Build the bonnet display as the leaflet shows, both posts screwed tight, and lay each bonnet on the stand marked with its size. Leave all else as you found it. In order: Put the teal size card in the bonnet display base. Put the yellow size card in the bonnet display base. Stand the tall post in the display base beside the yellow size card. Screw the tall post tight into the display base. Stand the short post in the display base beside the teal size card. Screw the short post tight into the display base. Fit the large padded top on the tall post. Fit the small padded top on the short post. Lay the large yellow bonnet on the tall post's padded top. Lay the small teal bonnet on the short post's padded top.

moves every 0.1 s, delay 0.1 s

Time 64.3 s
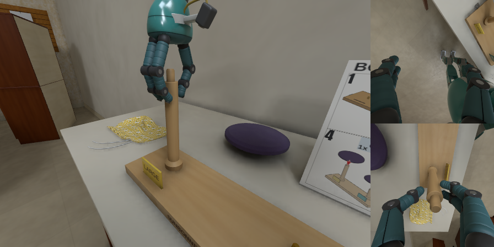C524 R494516323499600499446499416031t500475645i512523646m488523646e562447291 L416477286500600500600500503126t500575645i512426647m488426647e384418218 E500523

R499500501501447501500e501505501
R499500501502448500500
R499500500502448500500
R500501499501451500500e500505501
R500500500500469500500
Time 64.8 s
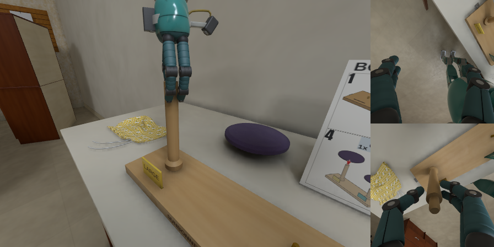C524 R494516323499600500539500408031t500475645i512523646m488523646e563451292 L416477286500600500600500503126t500575645i512426647m488426647e384418218 E500523

R499500500
hold
hold
Rt500503500i500497500m500496500
Rt500504500i500496500m500495500
Rt500504500i500496500
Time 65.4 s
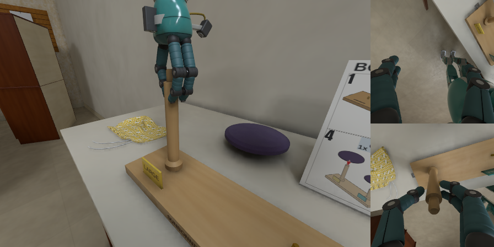C524 R494516323499600499556500417028t500477645i512522646m488522646e562451292 L416477286500600500600500503126t500575645i512426647m488426647e384418218 E500523

Rt500504500i500496500m500501500
Rt500504501i500496501m500501500
Rt500504500i500496500
Rt500499500i500495500
Rt500508497i500494498m500492498
Rt500518492i500487495m500485495
Rt500522490i500485493m500484494
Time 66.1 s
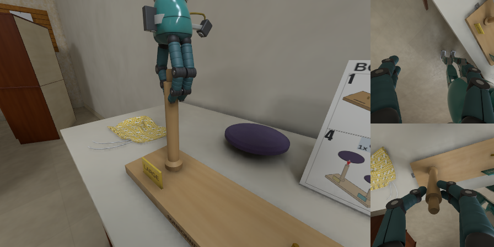C524 R494516323499600499555500417020t500481645i512516647m488520647e562451292 L416477286500600500600500503126t500575645i512426647m488426647e384418218 E500523

R500500500500503500500t500520491
R500499500500521500500t500520491i500485494m500484494
R501499500499540500500
R501499500499550500500m500483494e500493499
R500499500499551500500
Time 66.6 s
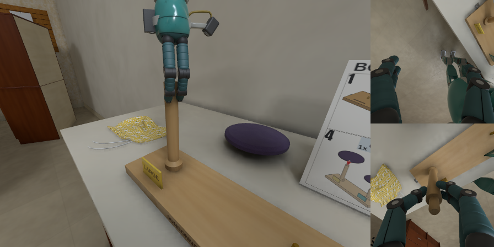C524 R494516323499600499519499402018t500483645i512515646m488520646e563451292 L416477286500600500600500503126t500575645i512426647m488426647e384418218 E500523

R500499500499551500500t500521490i500484494e499492498
R500499500499552500500t500523489i500483493m500481493
R500500500499552499500
R499500501499551500500i500482492e498492498
R499499501499551500500
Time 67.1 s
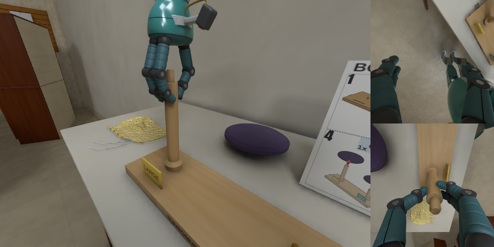C524 R495516323499600499430498428017t500484645i512516646m488520646e562448291 L416478285500600500600500503126t500575645i512426647m488426647e384418218 E500523

R499499501499552500500
R499499502499552500500e497491498
R499499502499551500500
R499499502500552499500
R499500503499552499500e495491497
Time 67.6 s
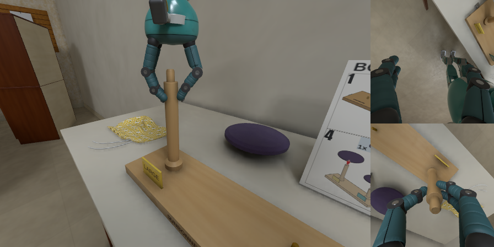C524 R494516322499600499401499516017t500484645i512516646m488520646e561443290 L416477286500600500600500503126t500575645i512426647m488426647e384418218 E500523

R500500503499552500500
R500499503500551500500
R500499504500551500500e495490496
R501500504499552500500e494489496
R501500503499552500500e494490496
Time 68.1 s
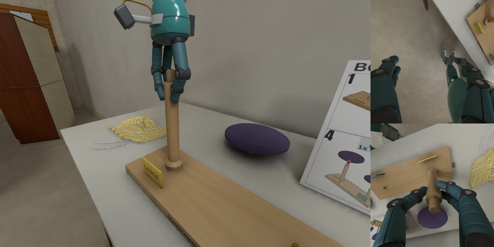C524 R494516322498600499456500590017t500483645i512515646m488520646e559438288 L416477285500600500600500503126t500575645i512426647m488426647e384418218 E500523

R501500503499552499500
R502499503499551499500
R502500503499552500500e494490496
R502500502499552500500
R502500502499552499500e492489494
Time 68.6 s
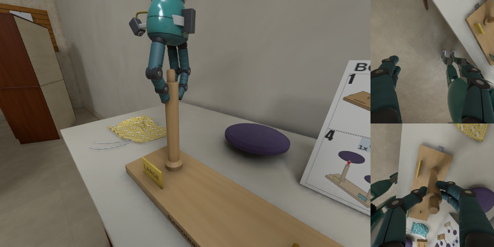C524 R493516322498600499549501587017t500483645i512515646m488520646e555433286 L416477286500600500600500503126t500575645i512426647m488426647e384418218 E500523

R502500502499551499500
R502500501499551500500e491489494
R502500501499551500500
R502500500498548500500
R501500500499531500500
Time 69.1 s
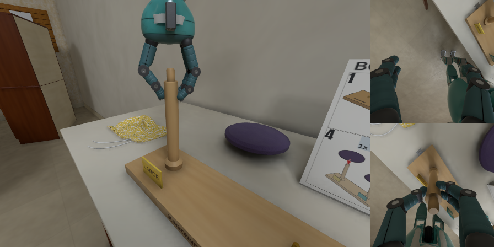C524 R493516323499600500599501511017t500483645i512515646m488520646e550428283 L416477286500600500600500503126t500575645i512426647m488426647e384418218 E500523

hold
hold
hold
R501500499500499500500t500517492i500487495m500486495
R501500499500494500500t500506498i500496499m500495499
R500500499500476500500t500499500i500501500m500501500e503502501
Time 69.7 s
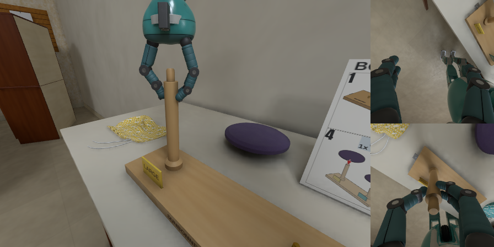C524 R493516323499600500600501493017t500483645i512515646m488520646e549427282 L416477286500600500600500503126t500575645i512426647m488426647e384418218 E500523

R500500498501457501500t500498500i500502500m500502500
R501500498501448501500t500498500i500503500m500503500
R501500499501446500500t500497500i500503500m500504500e509510506
R501500500501447500500m500502500
R500500500501447500500t500499499m500499500
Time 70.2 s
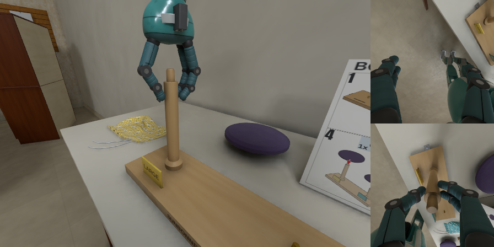C524 R493516323499600499578502562025t500478646i512519646m488523646e553430285 L416477286500600500600500503126t500575645i512426647m488426647e384418218 E500523

R501500499501446500500t500499500i500502500m500499500e508510505
R501500500502446501500t500499500i500502500
R501500500501446501500i500503500e508509504
R501500500501447500500t500499500
R501500500501447500500t500499500e505509503
